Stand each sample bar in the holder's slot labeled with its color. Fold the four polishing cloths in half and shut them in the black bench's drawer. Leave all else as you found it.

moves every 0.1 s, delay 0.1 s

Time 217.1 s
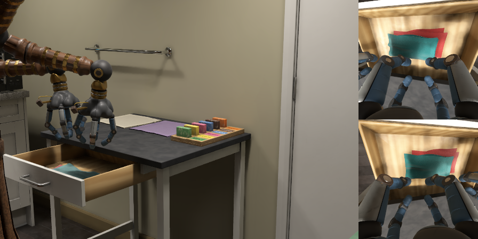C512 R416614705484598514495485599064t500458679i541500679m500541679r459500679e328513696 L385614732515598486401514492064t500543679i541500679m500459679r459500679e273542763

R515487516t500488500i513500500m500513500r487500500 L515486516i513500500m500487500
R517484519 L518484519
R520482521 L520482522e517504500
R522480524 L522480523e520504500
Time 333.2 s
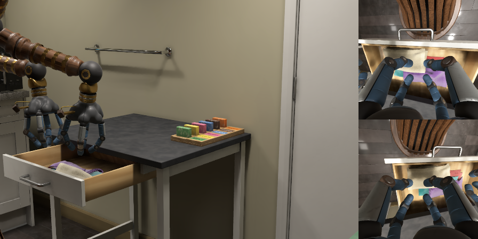C512 R410612674483598512494487599046t500467678i533500679m500533679r467500679e327505684 L368615707514598485401513491046t500533679i533500679m500467679r468500679e266525759

R501491497 L496492501
L498496500
hold
R500500499
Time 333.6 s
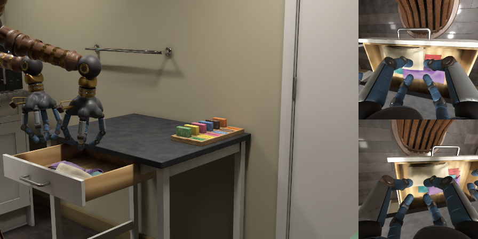C512 R411608673484598513494486599046t500467678i533500679m500533679r467500679e327503685 L366612708515598486401514491046t500533679i533500679m500467679r468500679e264523761

hold
B499500500
B492500500
B479500501
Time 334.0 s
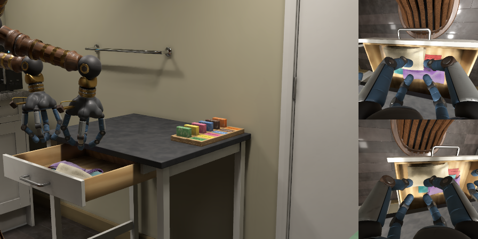C512 R410608673484598513494486599046t500467678i533500679m500533679r467500679e327503684 L366612708515598486401514491046t500533679i533500679m500467679r468500679e264523760

B465500501
R497498495501500499500 B454500500
B445500500
B440500500
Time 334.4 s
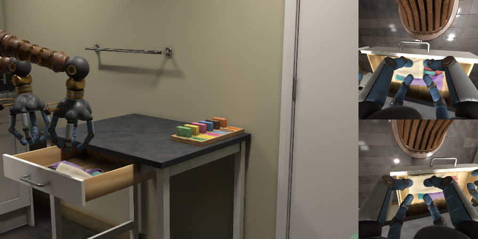C512 R400608660484598513494486599046t500467678i533500679m500533679r467500679e317503674 L356612695515598486401514491046t500533679i533500679m500467679r468500679e255523750

B440500500
B445500500
B452500501
L502500501 B462500501
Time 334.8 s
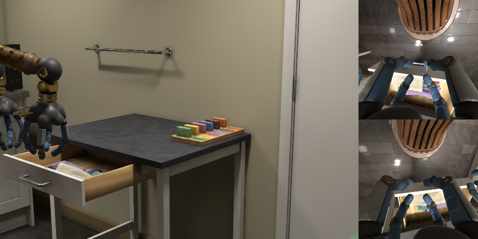C512 R383608641485598514494485599046t500467678i533500679m500533679r467500679e301503655 L338612676515598486401514491046t500533679i533500679m500467679r468500679e238523731

B474500500
B488500500
hold
hold
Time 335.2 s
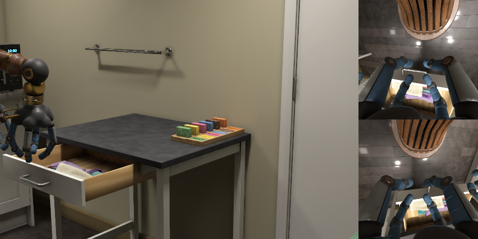C512 R376608633485598514494485599046t500467678i533500679m500533679r467500679e293503645 L332611668516598487401515491046t500533679i533500679m500467679r468500679e230523721

hold
hold
hold
hold
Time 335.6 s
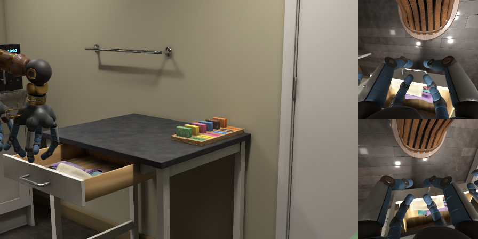C512 R377608635484598513494486599046t500467678i533500679m500533679r467500679e293503646 L333612670515598486401514491046t500533679i533500679m500467679r468500679e230523722

hold
hold
hold
L502502499501500500500t500498500i497500500m500502500r502500500
